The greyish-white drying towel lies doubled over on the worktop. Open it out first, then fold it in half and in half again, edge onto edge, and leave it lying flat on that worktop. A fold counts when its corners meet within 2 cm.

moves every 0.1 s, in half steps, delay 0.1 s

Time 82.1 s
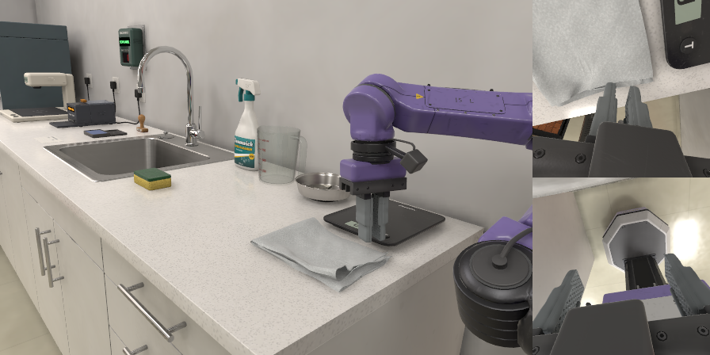C516 R654548368500600500566500424094e693517298 L543571404507599492596496529014e621525390

L443500478492450503500
L443500478492450503500
L447500478492452503500
L462500484496466501500
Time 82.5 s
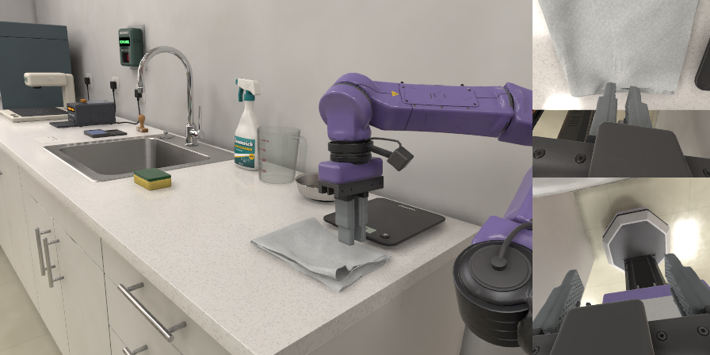C516 R654548368500600500565500424094e693517298 L534571401509599490584498554014e613523397

L477500491498480502500
hold
hold
hold
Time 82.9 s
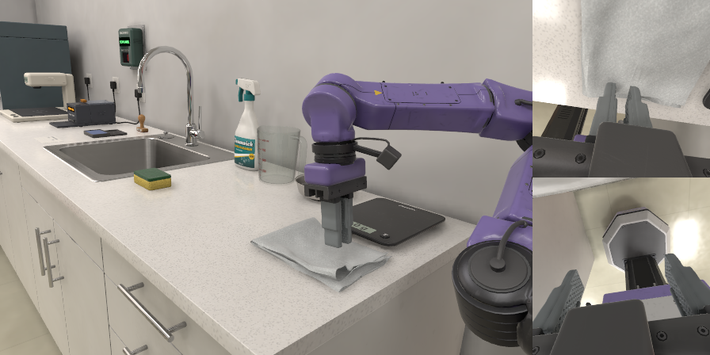C516 R654548368500600500566500424094e693517298 L529571399510599490575500566014e608521400

hold
L507512497502498502540
L513526494503496505540
L518538488505494505530
L518542484505492507500
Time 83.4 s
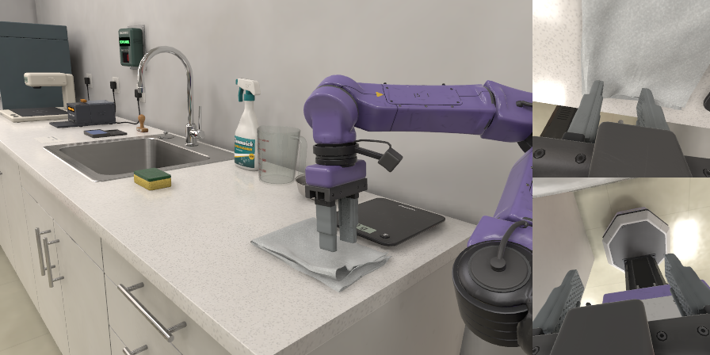C516 R654548368500600500566500424094e693517298 L530572399508599490575500566053e609522400

L515538482505492505500
L511532481503494505500e520524503
L506526483503494505500
L506518487
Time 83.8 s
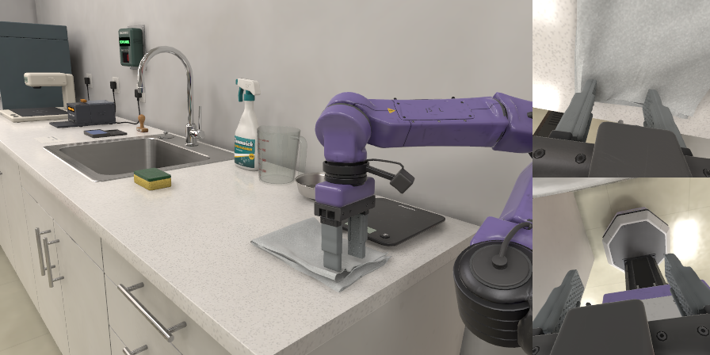C516 R654548368500600500565500424094e693517298 L532578396506600493572500569055e613525400

L503512490
hold
hold
hold
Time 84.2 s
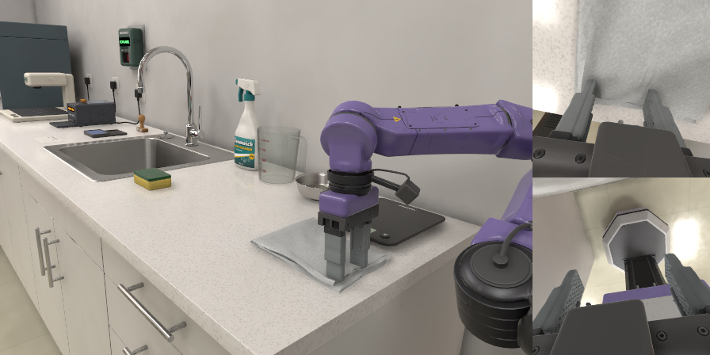C516 R654548368500600500565500424094e693517298 L533581395504600494571501571055e615528400

hold
L502500498500494500500
L505500495500490500500
L505500493500486500500
L505498491500486500500
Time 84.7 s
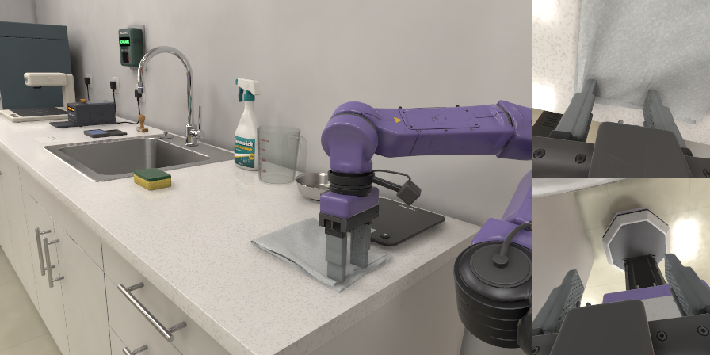C516 R654548368500600500566500424094e693517298 L533581394505600495569501573055e615528400

L505498495500488500500
L503500496
hold
hold
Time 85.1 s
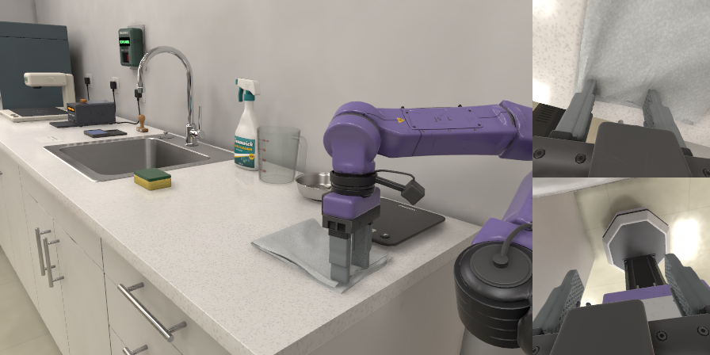C516 R654548368500600500565500424094e693517298 L534581393505600495564501577055e615528400

hold
L500486500
L500470500e501494496
L500448500500500502500e502488488
L497430504502500502500e500482484
